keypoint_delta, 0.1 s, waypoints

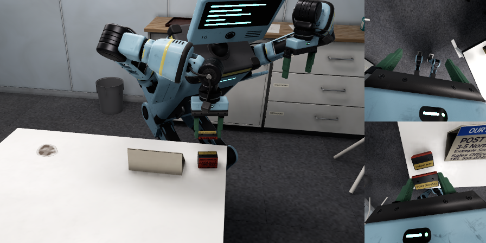R 91 550 969, 0 100 0, -100 0 -4, 61. L 414 409 1173, 0 100 0, -84 0 -54, 110. Camera 652, 1 46 89, 100 -2 0

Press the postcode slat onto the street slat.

R500518500485500499515500500 L500500500
